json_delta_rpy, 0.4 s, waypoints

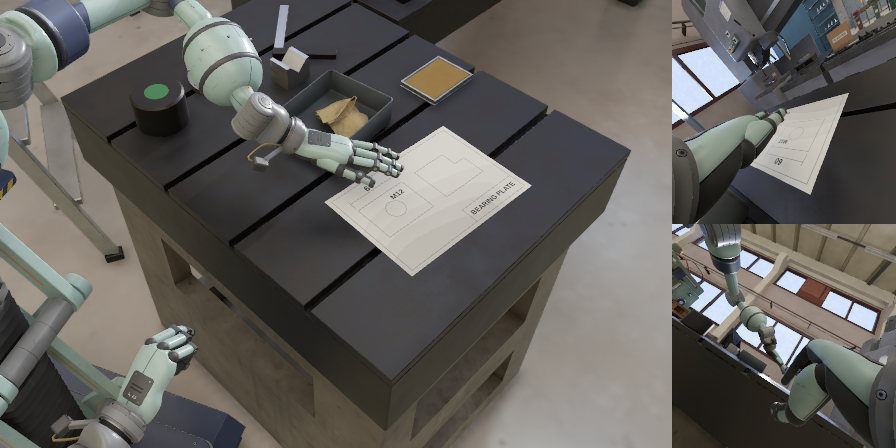R 417 42 890, 13 81 -57, 10 56 82, 17, tips 15 24 124, 15 69 125, 6 43 74, -10 40 66. L 541 433 899, 28 9 -95, -90 -32 -30, 27, tips 56 -104 74, 27 -143 96, 3 -148 107, -18 -145 97. Camera 823 -392 1810, -23 61 -76, 94 34 0

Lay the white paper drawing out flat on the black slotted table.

{"right": {"position": {"x": -0.2, "y": 0.1, "z": 0.0}, "thumb": {"thumb_x": 0.8, "thumb_y": -0.8, "thumb_z": 0.4}, "index": {"index_x": -0.2, "index_y": 0.2, "index_z": 0.0}, "middle": {"middle_x": -0.1, "middle_y": 0.0, "middle_z": 0.1}, "ring": {"ring_x": -0.1, "ring_y": 0.7, "ring_z": -0.6}}, "left": {"position": {"x": -51.1, "y": 19.5, "z": 67.8}, "rotation": {"roll": 0.0, "pitch": 0.0, "yaw": -0.1}, "grip": 0.30, "thumb": {"thumb_x": 0.0, "thumb_y": -0.2, "thumb_z": 0.0}, "index": {"index_x": 0.0, "index_y": 0.1, "index_z": 0.1}, "middle": {"middle_x": 1.3, "middle_y": -4.5, "middle_z": -4.8}, "ring": {"ring_x": 0.1, "ring_y": 0.4, "ring_z": 0.6}}}
